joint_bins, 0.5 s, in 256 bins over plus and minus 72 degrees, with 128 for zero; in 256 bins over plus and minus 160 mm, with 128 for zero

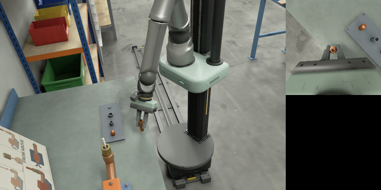R joints -39 33 -18 133 -36 -14 40, 469 183 901, 41 17 -89, 39 -92 0, 20. Torso joints 584. Base. Camera 909 881 1731, -44 -65 -62, -78 62 -10

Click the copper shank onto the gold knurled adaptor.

177 107 183 120 120 164 126 0 127 128 128 128
